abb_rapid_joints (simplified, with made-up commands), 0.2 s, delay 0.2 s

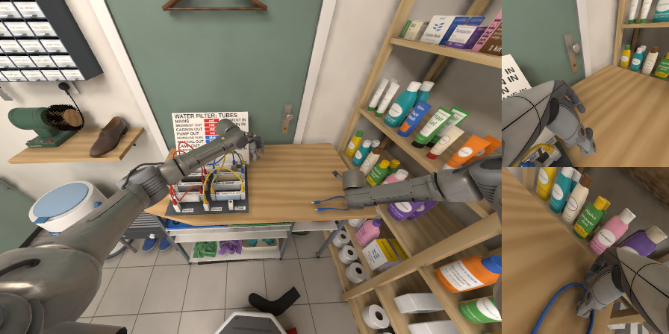R joints 71 59 -117 94 47 -65 143, 642 -454 854, 0 -1 -100, 38 -92 1, 11, tips 17 32 122, 18 70 124, 6 47 80, -11 44 71. L joints 58 26 -50 76 60 -53 41, 775 -6 1009, -16 -43 -89, -95 32 2, 20, tips 16 -25 122, 17 -76 124, 7 -47 80, -10 -44 72. Torso joints 830. Base. Head 3 43. Camera 140 3 1534, 72 5 -69, 6 -100 0
T_ROB_R: MoveAbsJ [71.4,59.2,-116.6,93.8,47.2,-64.7,143.5], v10, fine, tool0;
T_ROB_R: g_MoveTo 10.7;
T_ROB_R: Set_thumb [16.5,31.6,122.4];
T_ROB_R: Set_index [17.9,70.1,123.6];
T_ROB_R: Set_middle [6.4,47.0,79.5];
T_ROB_R: Set_ring [-10.5,43.6,71.0];
T_ROB_L: MoveAbsJ [58.2,26.5,-50.1,76.2,60.3,-52.8,41.0], v10, fine, tool0;
T_ROB_L: g_MoveTo 20.1;
T_ROB_L: Set_thumb [15.5,-25.3,122.3];
T_ROB_L: Set_index [17.1,-76.3,123.8];
T_ROB_L: Set_middle [6.8,-46.9,79.9];
T_ROB_L: Set_ring [-10.3,-43.6,71.8];
Set_torso [830.5];
Set_base [0.0,0.0,0.0];
Set_head [3.5,43.2];

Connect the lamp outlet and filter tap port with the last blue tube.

T_ROB_R: MoveAbsJ [71.4,59.2,-116.6,93.7,47.3,-64.7,143.5], v10, fine, tool0;
T_ROB_R: g_MoveTo 0.0;
T_ROB_R: Set_thumb [18.1,40.2,122.5];
T_ROB_R: Set_index [18.8,61.7,123.6];
T_ROB_R: Set_middle [6.3,47.2,79.9];
T_ROB_R: Set_ring [-10.5,43.5,70.4];
T_ROB_L: g_MoveTo 20.3;
T_ROB_L: Set_thumb [15.5,-24.8,122.4];
T_ROB_L: Set_middle [6.8,-46.9,80.0];
T_ROB_L: Set_ring [-10.9,-43.5,72.1];
Set_base [0.1,0.0,0.0];
